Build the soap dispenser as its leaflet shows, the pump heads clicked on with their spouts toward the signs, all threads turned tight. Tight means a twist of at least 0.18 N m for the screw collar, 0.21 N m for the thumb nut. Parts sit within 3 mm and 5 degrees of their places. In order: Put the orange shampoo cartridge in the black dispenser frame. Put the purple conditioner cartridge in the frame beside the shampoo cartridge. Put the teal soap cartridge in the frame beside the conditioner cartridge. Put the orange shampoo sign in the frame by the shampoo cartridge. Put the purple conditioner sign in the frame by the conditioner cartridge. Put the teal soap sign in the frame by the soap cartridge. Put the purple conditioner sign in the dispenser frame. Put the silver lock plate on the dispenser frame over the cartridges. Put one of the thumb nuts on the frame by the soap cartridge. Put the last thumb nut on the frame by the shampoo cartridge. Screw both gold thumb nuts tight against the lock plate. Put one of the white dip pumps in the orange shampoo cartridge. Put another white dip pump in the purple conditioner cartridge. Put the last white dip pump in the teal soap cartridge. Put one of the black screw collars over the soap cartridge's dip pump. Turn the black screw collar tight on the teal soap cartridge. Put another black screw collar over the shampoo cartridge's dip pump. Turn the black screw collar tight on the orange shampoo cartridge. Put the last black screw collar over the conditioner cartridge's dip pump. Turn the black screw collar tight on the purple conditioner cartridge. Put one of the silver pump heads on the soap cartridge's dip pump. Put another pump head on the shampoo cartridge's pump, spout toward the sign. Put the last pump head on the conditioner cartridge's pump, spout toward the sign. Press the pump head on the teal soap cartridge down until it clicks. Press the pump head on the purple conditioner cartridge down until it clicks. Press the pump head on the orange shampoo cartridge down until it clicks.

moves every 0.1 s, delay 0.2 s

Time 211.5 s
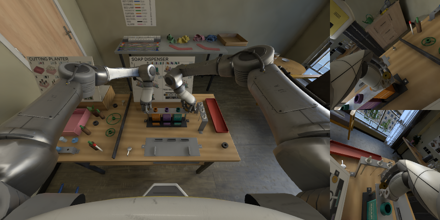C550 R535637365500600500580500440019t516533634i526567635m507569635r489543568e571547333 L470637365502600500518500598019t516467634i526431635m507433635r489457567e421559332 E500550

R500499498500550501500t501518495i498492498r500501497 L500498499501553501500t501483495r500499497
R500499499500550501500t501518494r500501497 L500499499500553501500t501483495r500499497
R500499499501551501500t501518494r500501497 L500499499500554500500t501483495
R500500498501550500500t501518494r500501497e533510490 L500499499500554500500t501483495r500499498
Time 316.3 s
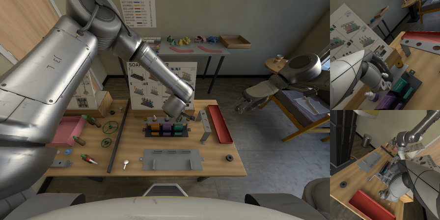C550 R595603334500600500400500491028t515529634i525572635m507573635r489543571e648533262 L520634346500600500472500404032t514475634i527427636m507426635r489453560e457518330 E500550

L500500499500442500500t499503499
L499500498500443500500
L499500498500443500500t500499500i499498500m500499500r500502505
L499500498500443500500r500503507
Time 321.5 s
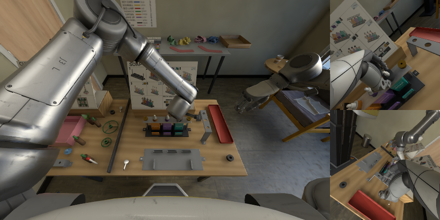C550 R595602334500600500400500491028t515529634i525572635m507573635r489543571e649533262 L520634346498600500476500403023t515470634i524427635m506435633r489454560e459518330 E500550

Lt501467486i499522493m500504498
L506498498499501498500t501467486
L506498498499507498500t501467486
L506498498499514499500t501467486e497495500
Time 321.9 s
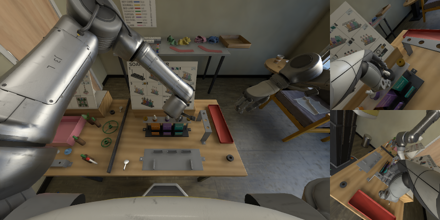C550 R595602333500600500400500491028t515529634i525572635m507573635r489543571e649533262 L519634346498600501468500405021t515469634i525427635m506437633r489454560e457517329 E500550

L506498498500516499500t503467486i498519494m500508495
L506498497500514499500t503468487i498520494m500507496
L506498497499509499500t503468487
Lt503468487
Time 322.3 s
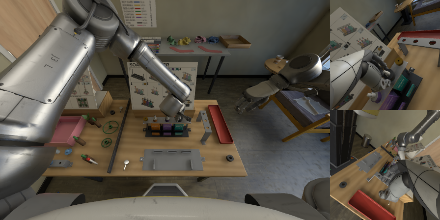C550 R595603333500600500400500491028t515529634i525572635m507573635r489543571e649533262 L519635346498600501454500411020t516468633i525426635m506438632r489454560e455516329 E500550

Lt503468487
Lt503468487
L500499498500500500500t503468487
Lt503468487
Lt504466486i498523493m500507497
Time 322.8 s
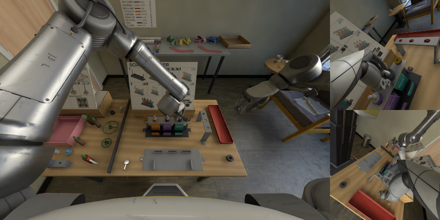C550 R595603333500600500400500491028t515529634i525572635m507573635r489543571e649533262 L519635346498600501447500415019t516468633i524426635m505439632r489454560e454516329 E500550

Lt504466486i498525493
L499499499500500500500t504466486m500506498
Lt504466486
Lt503467486i497526491
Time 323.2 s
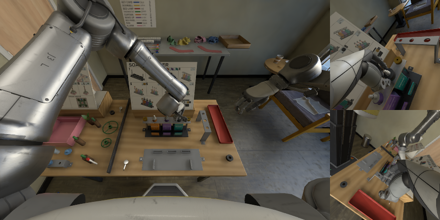C550 R595603333500600500400500491028t515529634i525572635m507573635r489543571e649533262 L518635347498600501447500415017t516467633i525425636m506441631r489454560e453516330 E500550

Lt504467486i496529491m500502500
L499499499500500500500t504467486
Lt504467486m500500501
Lt503469486i498528490m500503498
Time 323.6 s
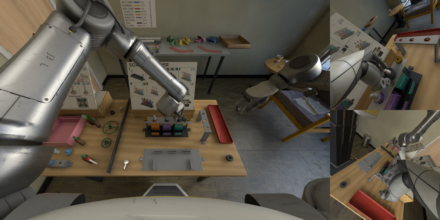C550 R595603334500600500400500491028t515529634i525572635m507573635r489543571e649533262 L518635347497600502446500416013t516465633i525425637m506446630r489454560e453515330 E500550

Lt503470487
Lt503470487i497529490
R499502496500497500500t500497500i500503500m500503500 L503499497499498499500t501483494i497516496m500500501
R499509490500492500500t499494500i500507500m500506500 L509499495498497498500t500499500i498501500m500498502
R499518483500485500500t498491500i500510500m500509500 L511499495497495497500t500501500i499499500
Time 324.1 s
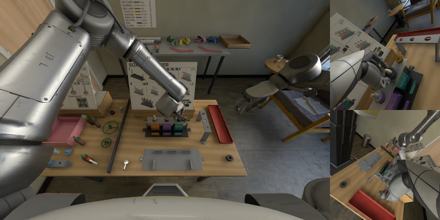C550 R595603333500600500400500491028t515529634i525572635m507573635r489543571e648533262 L517635347497600503446501416009t517463633i528426637m506449628r489454560e452515329 E500550

R499529476500477500500t498489500i500511500m500511500 L510498495498495498500i500498500m500497500
R500537470500471500500 L508499495499496499500t501497499i500498500m500497500
R500541465500467500500 L507499495499497499500i500498500m500496501
R499543464500466499500m500501500 L507493496t500499499i499495500m500492502
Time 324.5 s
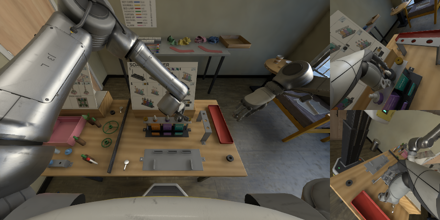C550 R595611327500600500405500469046t514520634i525582636m507582635r489543571e649536263 L519634347499600501450500413017t515469634i526424637m505448629r489454560e454516329 E500550

R498543464500465499500 L507483496t499504499i500495499m501479505r500502505
R499543464500465499500 L498475496500492499500t499509500i500494499m501469507
R499543463499465499500 L477474495500477499500t498514500i500494499m502475505r500501506
R497541467499468499500e493521518 L458477494500464499500m501487502r500501506e486484495
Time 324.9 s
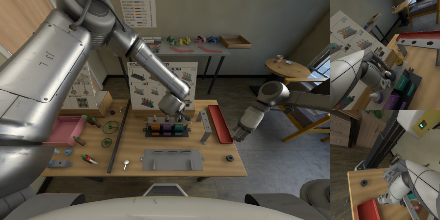C550 R594630313500600501432500427055t513515634i525586635m507586635r489543571e648544268 L520632346499600500452500412023t515469633i525420637m505440630r489454561e454513329 E500550

R495539474500475499500 L447482494500457500500t499506500i500498499m500497500r500501506e488488496
R496534483500483500500 L444486493499454500500i500501500e487493498
R498527491 L446487492499453500500i500502500e486495499
R500516498 L447487493500453501500e484497499
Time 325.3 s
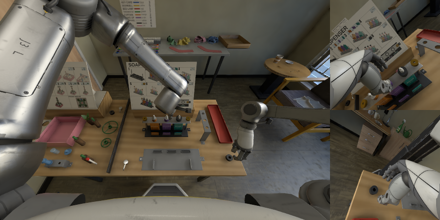C550 R593648299500600501471500404055t513515634i525586635m507586635r489543571e645552275 L505622344500600501496501400051t513482633i525414636m507416635r489456569e448506327 E500550

R501507499500500499500 L446487493500453501500e478498499
L444487492499453501500e473499499
R498498499 L443487492499452501500e468500498
L444487492499452501500e464501497
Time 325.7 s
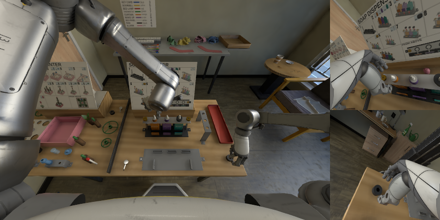C550 R593657297500600500478500402055t513515634i525586635m507586635r489543571e644557277 L482616342501600501560500420050t513483634i525416636m506416635r489457571e439503326 E500550

L445488492499453501500e460501494
L445487493499453501500
L445487493500453500500
L445487493500453500500
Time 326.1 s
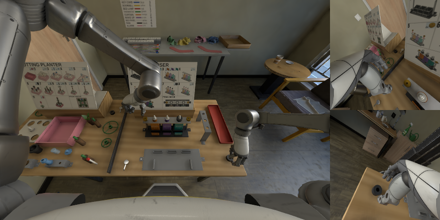C550 R593657297500600500478500402055t513515634i525586635m507586635r489543571e644558277 L459611339500600500597500476050t513483634i525416636m506416635r489457571e424502324 E500550

L444487492499453501500
L445487492499453501500
L446487493500453500500e445512472
L446488492500454500500
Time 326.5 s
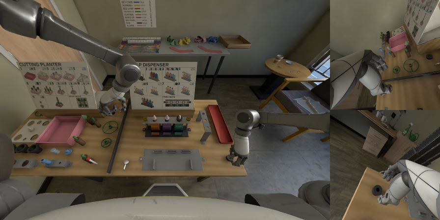C550 R593656297500600500478500402055t513515634i525586635m507586635r489543571e645557277 L436605336500600500590500543050t513483634i525416636m506416635r489457571e401503316 E500550

L448490492500457500500
L458496494499465500500
L473507496500478500500e479517487
L488512498500490501500e488517497
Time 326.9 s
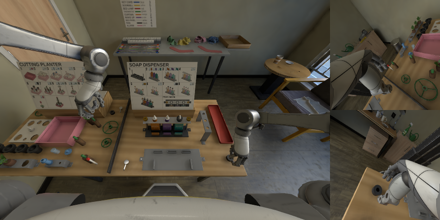C550 R594656297500600500478500402055t513515634i525586635m507586635r489543571e645557277 L414600333501600500543500590050t513483634i525416636m506416635r489457571e379507302 E500550

L496507499500497501500
hold
hold
hold
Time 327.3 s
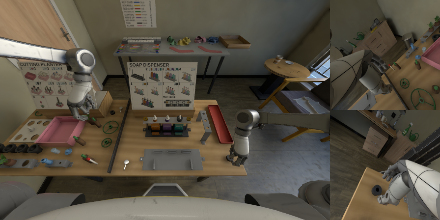C550 R594657297500600500478500402055t513515634i525586635m507586635r489543571e645558277 L407603333501600500523500597050t513483634i525416636m506416635r489457571e372513298 E500550

L500499499
hold
L502500500
hold
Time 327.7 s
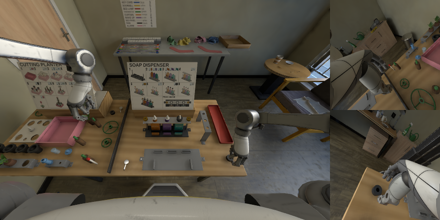C550 R593657297500600500478500402055t513515634i525586635m507586635r489543571e645558277 L407603333500600500523500597050t513483634i525416636m506416635r489457571e372513299 E500550

L501499499
hold
hold
hold
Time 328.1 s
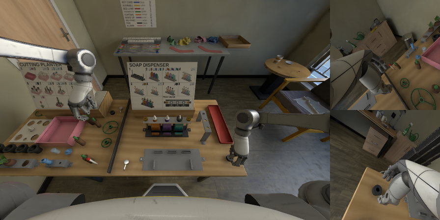C550 R593657297500600500478500402055t513515634i525586635m507586635r489543571e645558277 L407603333500600500523500597050t513483634i525416636m506416635r489457571e373513299 E500550

Re497495507
Re495489512
Re493484516
Re492483516 Le501502502
Re492482517
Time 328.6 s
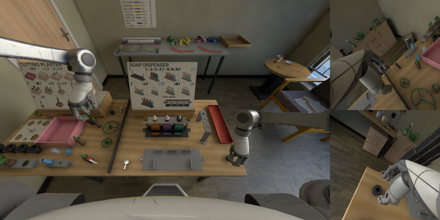C550 R593657297500600500478500402055t513515634i525586635m507586635r489543571e644555279 L407603333500600500523500597050t513483634i525416636m506416635r489457571e373513299 E500550

Re491483517 Le501500502
Re490484517 Le502500502
Re490484516
hold
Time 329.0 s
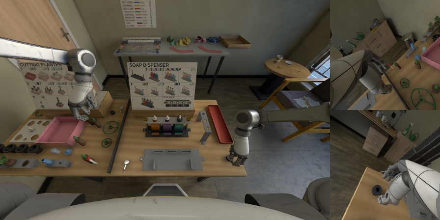C550 R593657297500600500478500402055t513515634i525586635m507586635r489543571e641547285 L407603333500600500523500597050t513483634i525416636m506416635r489457571e373513299 E500550

hold
hold
hold
R499506499t500503500i500498500m500498500
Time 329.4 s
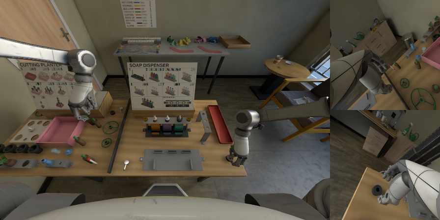C550 R594657297500600500478500402055t513515634i525586635m507586635r489543571e639543289 L407604333500600500523500597050t513483634i525416636m506416635r489457571e373513299 E500550

R499513499t501506500i500495500m500495500
R500516500m500495500
R500516500t501505500i500495500m500495500
R500515499t501504500i500495500m500495500
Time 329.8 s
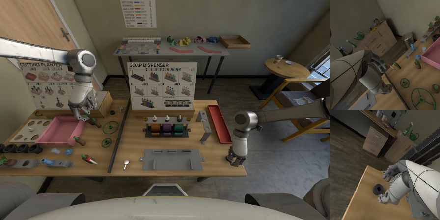C550 R593661297500600500478500402048t513519634i525583636m507583635r489543571e638545290 L407604333500600500523500597050t513483634i525416636m506416635r489457571e373513299 E500550

R500513498t501504500i500495500m500495500e496509506
R500508499t501504500i500495500m500495500e497505504
Rt501504500i500495500m500495500e497502504
Rt501504500i500495500m500495500
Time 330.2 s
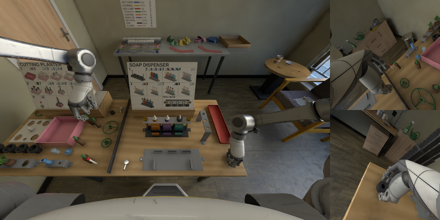C550 R593666297500600500478500402037t514524634i525577636m507577635r489543571e636549293 L407603333500600500523500597050t513483634i525416636m506416635r489457571e373512299 E500550

Rt501504500i500495500m500495500
Rt500499500i500499500m500495500
R500499499t500506499i500497499m500498499
Rt501514497i499494498m500496498r500500497
